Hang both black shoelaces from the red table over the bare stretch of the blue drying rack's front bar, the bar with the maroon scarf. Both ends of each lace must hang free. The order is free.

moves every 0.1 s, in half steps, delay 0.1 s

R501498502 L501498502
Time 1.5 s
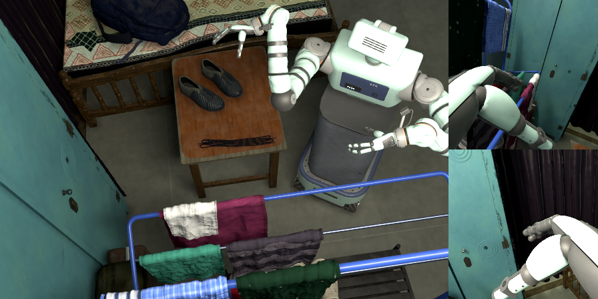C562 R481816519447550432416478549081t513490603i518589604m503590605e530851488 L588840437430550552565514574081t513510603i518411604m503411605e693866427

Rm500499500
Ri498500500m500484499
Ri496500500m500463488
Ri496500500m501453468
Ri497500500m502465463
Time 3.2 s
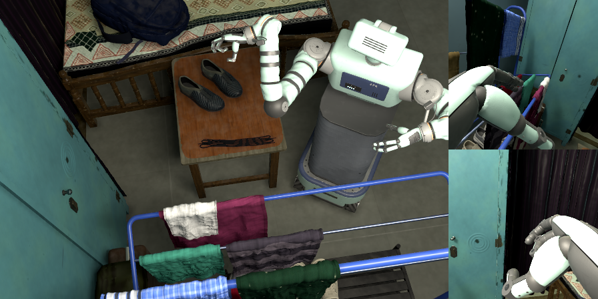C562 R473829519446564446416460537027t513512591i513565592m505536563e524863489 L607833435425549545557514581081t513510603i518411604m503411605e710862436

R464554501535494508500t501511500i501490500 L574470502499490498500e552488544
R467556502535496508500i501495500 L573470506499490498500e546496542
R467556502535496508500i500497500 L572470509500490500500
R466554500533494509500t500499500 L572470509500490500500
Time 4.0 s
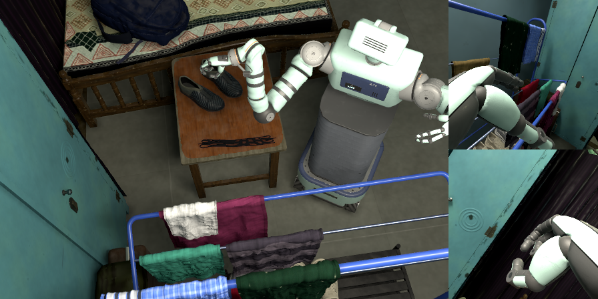C562 R458855519440578481421439501008t514523590i515551591m505537562e514901506 L635822436420549533545515588081t513510603i518411604m503411605e727862450

R472564500533490509500
R473566502533490507500
R478570504533488507500
R482572505533486507500 L501498504
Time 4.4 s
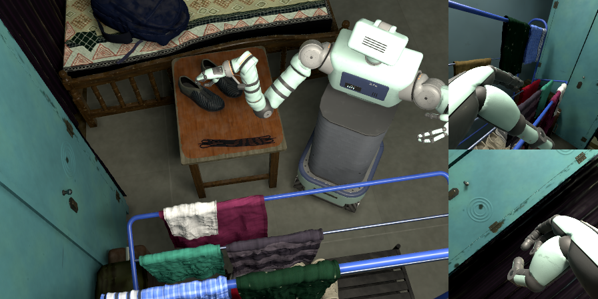C562 R451871519436577497425437479007t514525590i515553592m505536563e514919523 L635822436419549533545514588081t513510603i518411604m503411605e727862451

R487576505532484505500
R491580504530482506500
R496584506529478504500
R504588509526474501500e542540602
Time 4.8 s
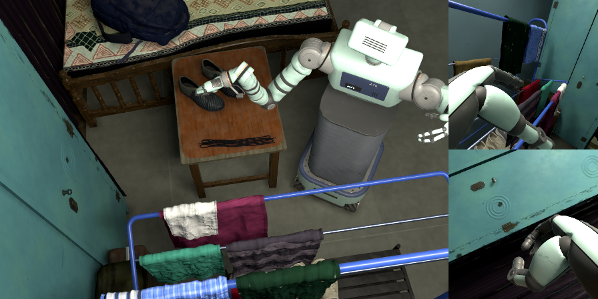C562 R448889520432573507433442454007t514525590i515553592m505536563e520932543 L636822436419549533545514588081t513510603i518411604m503411605e727862451

R515590511521472498500
R527592513518470497500
R535590514512468493500
R544586515506466489500
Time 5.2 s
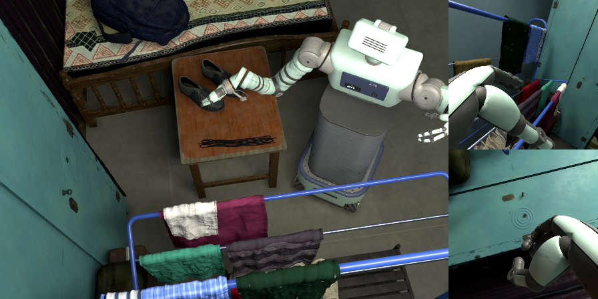C562 R453909522432573504445452432007t514525590i515553592m505536563e532940565 L635822436419549533545514588081t513510603i518411604m503411605e727862451

R551578517503464486500
R558572516498466484500
R560568516495468482500e559490569
R561566515493466481500e555484564
